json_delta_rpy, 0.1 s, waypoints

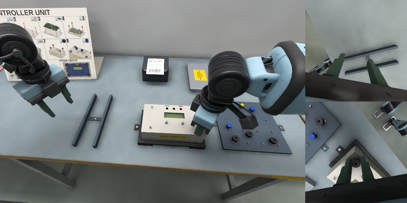R 437 -123 891, 1 0 -100, -86 50 -1, 22. L 471 319 917, -1 0 -100, 87 -48 -1, 55. Base. Head 4 50. Camera 197 5 1290, 64 5 -77, 7 -100 0

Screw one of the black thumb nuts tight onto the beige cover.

{"right": {"position": {"x": 0.0, "y": -0.6, "z": -0.2}, "rotation": {"roll": 0.1, "pitch": 0.0, "yaw": -6.5}, "grip": 0.10}, "left": {"position": {"x": -0.1, "y": -0.2, "z": 0.6}, "rotation": {"roll": 0.0, "pitch": -0.1, "yaw": -0.1}}, "base": {"forward": 0.1, "left": 0.1, "turn_left": 0.0}, "head": {"pan": -0.4, "tilt": 0.1}}
